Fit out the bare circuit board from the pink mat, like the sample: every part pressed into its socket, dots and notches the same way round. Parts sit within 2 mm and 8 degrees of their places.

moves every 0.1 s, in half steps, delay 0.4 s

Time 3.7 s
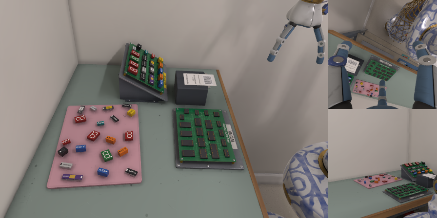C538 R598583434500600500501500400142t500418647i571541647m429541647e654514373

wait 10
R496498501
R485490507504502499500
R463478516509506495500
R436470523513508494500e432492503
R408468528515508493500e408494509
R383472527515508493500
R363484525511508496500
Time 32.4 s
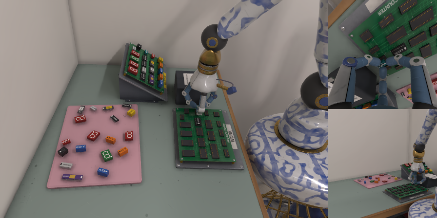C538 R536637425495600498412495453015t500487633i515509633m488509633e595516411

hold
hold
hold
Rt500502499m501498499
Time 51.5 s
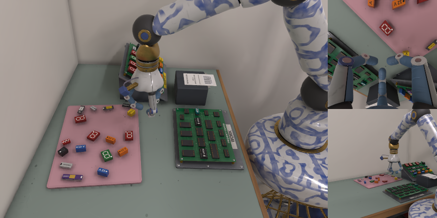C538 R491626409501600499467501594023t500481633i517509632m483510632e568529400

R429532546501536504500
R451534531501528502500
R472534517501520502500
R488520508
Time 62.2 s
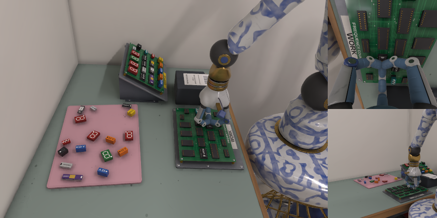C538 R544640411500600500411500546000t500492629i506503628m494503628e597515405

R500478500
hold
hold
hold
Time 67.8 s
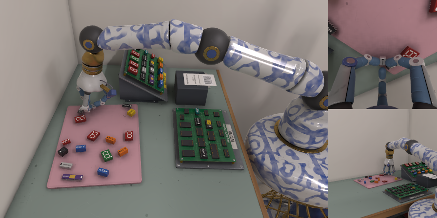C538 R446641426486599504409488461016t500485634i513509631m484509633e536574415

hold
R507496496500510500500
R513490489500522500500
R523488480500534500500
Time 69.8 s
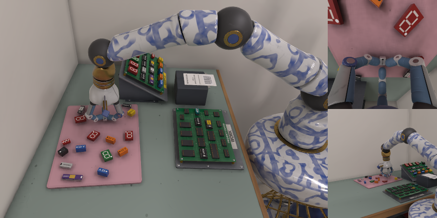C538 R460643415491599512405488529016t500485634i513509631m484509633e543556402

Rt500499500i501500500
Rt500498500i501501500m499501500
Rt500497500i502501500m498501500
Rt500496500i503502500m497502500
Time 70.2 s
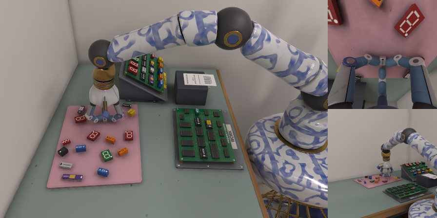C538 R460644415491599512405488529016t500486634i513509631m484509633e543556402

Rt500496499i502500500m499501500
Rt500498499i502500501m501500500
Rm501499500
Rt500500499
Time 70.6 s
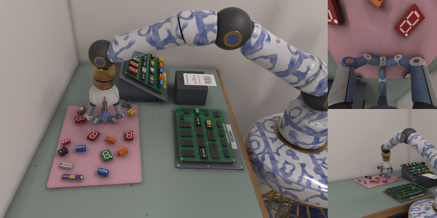C538 R460644415491599512405488529019t500484634i514510632m484509633e543556402

R500498500
R500494500
R500486500
R500472500
R500462500
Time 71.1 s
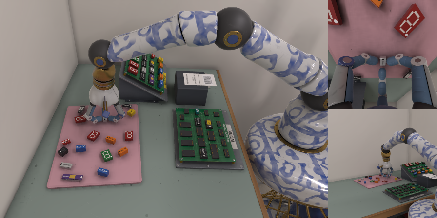C538 R460644415491599512405488529023t500480633i516510632m483510633e543556402

R501472502
R501490502
hold
hold
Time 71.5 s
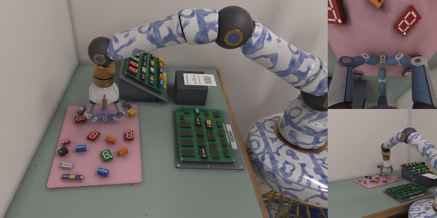C538 R460641415491599512405488529023t500480632i516510632m483509633e543555402

R499498498492502494500
R497500499486504490500
R494502502484504488500
R496502501484504490500
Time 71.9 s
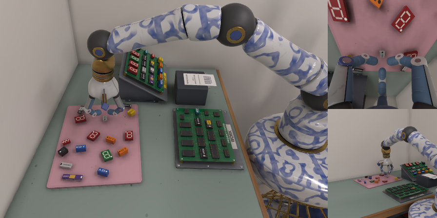C538 R460637415491599512405488529023t500480632i516510632m483509633e544554402

hold
hold
hold
R503508501499500498500
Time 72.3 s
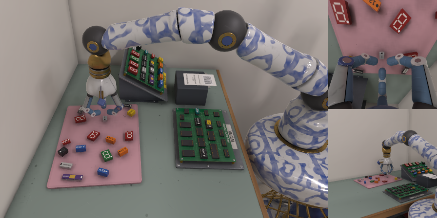C538 R459637414498600503405498532023t500480632i516510632m483509633e541560406

R502516499
R500522500
R500524500
R500520500
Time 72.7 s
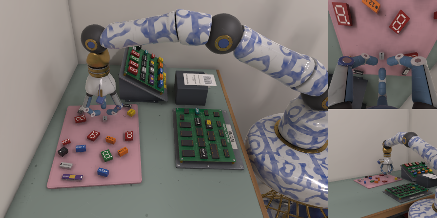C538 R459638414500600500405500533023t500480632i516510632m483509633e540562408

R500514500
R500508500
hold
hold
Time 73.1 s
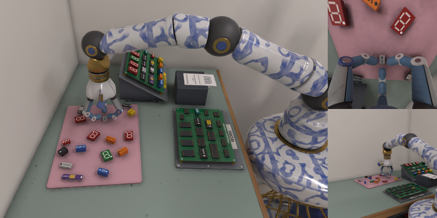C538 R459642414501600500405501533023t500480632i516510632m483509633e539564408

hold
Rt500502502i499499501
Ri497498498
Rt500503500i497498498
Rt500504498i497498498
Rt500504498i497498498
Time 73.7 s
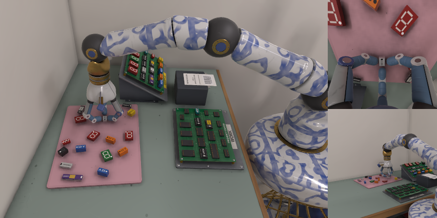C538 R459644414500600500405500533023t500480633i516510633m483509633e539565408

Rt500504499
Rt500504499i498498498
Rt500504498
Rt500504498i498497498
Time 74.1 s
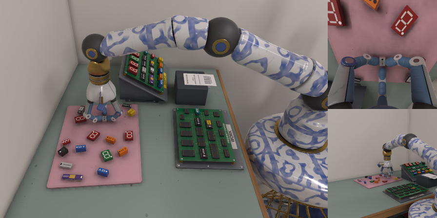C538 R459644414500600500405500533018t500484633i513508631m483509633e539565408

Rt500504498
hold
hold
R500494500
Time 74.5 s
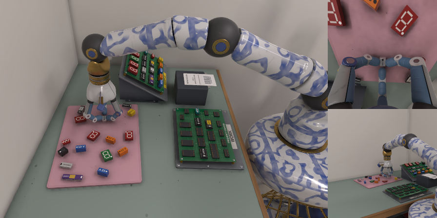C538 R459644414500600500405500533017t500486633i513509631m483509633e539565408

R500486500
R502468499
R502456499
R500466500
hold
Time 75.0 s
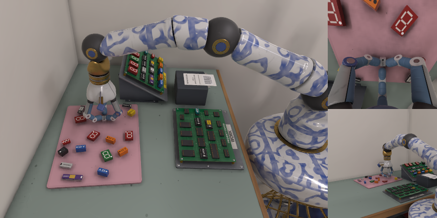C538 R459644414500600500405500533017t500486633i513509631m483509633e539564408

hold
hold
R511480501500502500500
R526460502500504500500
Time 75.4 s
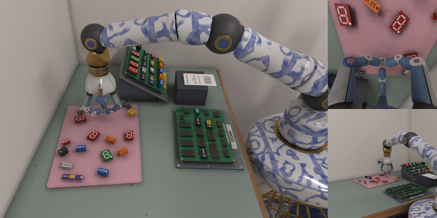C538 R459636414500600500405500533017t500486633i513509631m483509633e540562408

R556452505500506500500
R584456506502508499500
R607464507501508497500
R618476508501508497500
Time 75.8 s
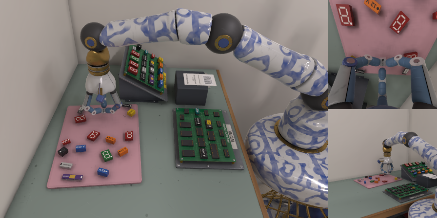C538 R460635414500600500406500533017t500486633i513509631m483509633e541561408

R623488509501508497500
R625496510501510497500
R625506510501510497500
R621516509501508497500
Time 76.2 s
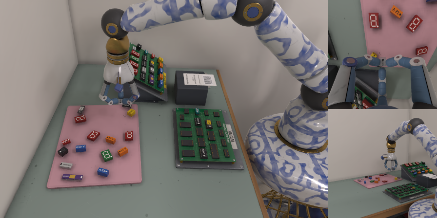C538 R476626416500600501408500538017t500486633i513509631m483509633e554540406

R607526507501508496500
R590534506501508496500
R558538504
R530534503499504498500
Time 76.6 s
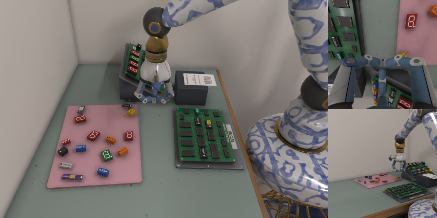C538 R502625418500600502410499544017t500486633i513509631m483509633e575524405

R513520500
hold
R500500500
hold
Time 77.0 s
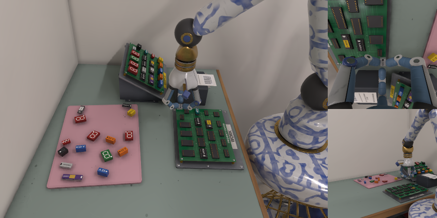C538 R521631419501600502413500549017t500486633i513509631m483509633e585519406

hold
hold
R500508500
R499518498497500499500
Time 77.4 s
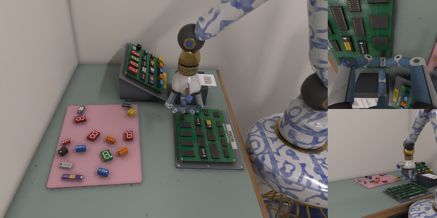C538 R523634419502600502413500550017t500486633i513509631m483509633e584519406

R499520498
R500516500
R500510500
R500508500
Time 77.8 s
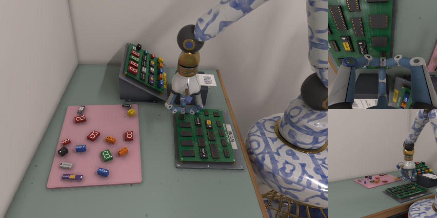C538 R523635419502600502413501550017t500486633i513509631m483509633e584520406

R500506500
R500506500
hold
hold
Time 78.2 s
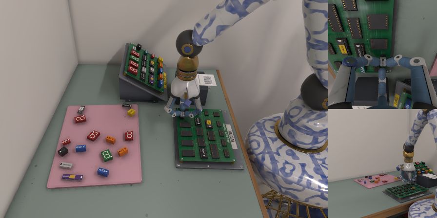C538 R523638419502600501413502550017t500486633i513509631m483509633e581521406

hold
Rt500502499i499498499
Rt500499500i499500500
Ri501501500m499501500
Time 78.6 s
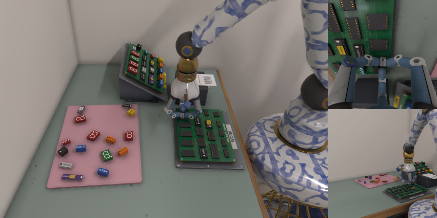C538 R523640419502600501413502550017t500486633i513509631m483509633e580521406

R498498501t500498500i502501500m498501500
R498496501t500497500i503501500m497501500
R498492501t500498500i501500500m499500500
R500488500t500496500m501499500
R500486500i500499501m502499500
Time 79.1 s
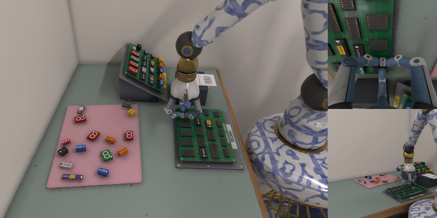C538 R523639419502600501413502550018t500485633i513510631m483510633e580521406

Rt500498499i501499501
R500496500
Ri501500501
hold
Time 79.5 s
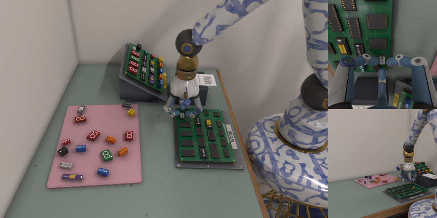C538 R522638419502600501413502550022t500482633i515510631m482510633e581521406

Rt500503500i498499500m503499500
R501500497499500503500t500505500i496497500m505498500
R501500496497500505500
Rt500504500i496498500m504498500
R499500498t500504500i496498500m504497500
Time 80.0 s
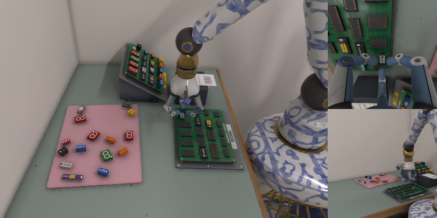C538 R522637419502600501413502550022t500481632i516510632m483509633e582520406

Rt500504500i496498500m504497500
Rt500500499i499499499m501499499
R500502500t500502498i496498497m504498497
Rt500501500i499500500m501500500
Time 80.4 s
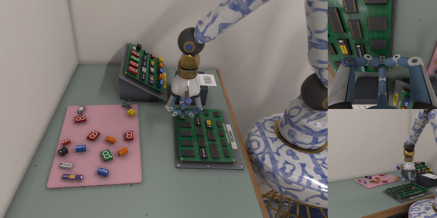C538 R522637419500600500413500550011t500486632i512507632m488507633e583520406

R500506500t500503499i497498498m504498498
R500510500t500504498i494497496m506497496
R500516500t500505497i492495495m508496495
R500520500t500499501i501501501m500501501
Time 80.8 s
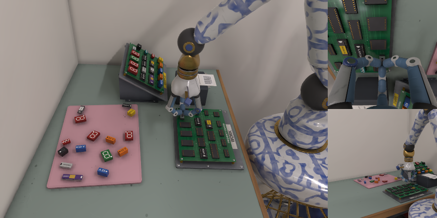C538 R522637419500600500413500550004t500489631i508505631m492505631e583520406

R500522500t500501501i499500500m502499500
R500528500t500503499i496498498m505497498
R500528500t500504499i494497497m507496497
hold
